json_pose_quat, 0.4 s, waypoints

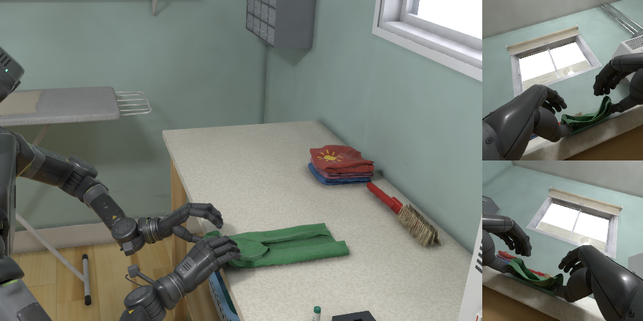R 542 -49 899, 84 43 -32, 35 0 94, 32, tips 15 24 125, 21 71 125, 4 72 126, -13 70 122, -28 74 109. L 541 57 898, 85 -42 -32, -35 0 -94, 31, tips 15 -25 125, 21 -70 125, 4 -71 125, -13 -71 121, -28 -73 109. Base. Camera 239 -1147 1638, 27 88 -40, 96 -28 3
{"right": {"position": [0.542, -0.049, 0.899], "rotation": [0.265, 0.479, 0.657, 0.519], "gripper": 0.032, "thumb": [0.015, 0.024, 0.125], "index": [0.021, 0.071, 0.125], "middle": [0.004, 0.072, 0.126], "ring": [-0.013, 0.070, 0.122], "little": [-0.028, 0.074, 0.109]}, "left": {"position": [0.541, 0.057, 0.898], "rotation": [0.268, -0.482, 0.653, -0.519], "gripper": 0.031, "thumb": [0.015, -0.025, 0.125], "index": [0.021, -0.070, 0.125], "middle": [0.004, -0.071, 0.125], "ring": [-0.013, -0.071, 0.121], "little": [-0.028, -0.073, 0.109]}, "base": [0.000, 0.000, 0.000]}

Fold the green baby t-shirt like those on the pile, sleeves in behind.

{"right": {"position": [0.543, -0.049, 0.896], "rotation": [0.253, 0.488, 0.662, 0.509], "gripper": 0.016, "thumb": [0.015, 0.032, 0.125], "index": [0.021, 0.063, 0.125], "middle": [0.004, 0.062, 0.126], "ring": [-0.013, 0.061, 0.122], "little": [-0.028, 0.067, 0.109]}, "left": {"position": [0.542, 0.057, 0.895], "rotation": [0.255, -0.492, 0.658, -0.509], "gripper": 0.018, "thumb": [0.015, -0.031, 0.125], "index": [0.021, -0.063, 0.125], "middle": [0.004, -0.065, 0.125], "ring": [-0.013, -0.064, 0.121], "little": [-0.028, -0.065, 0.109]}}
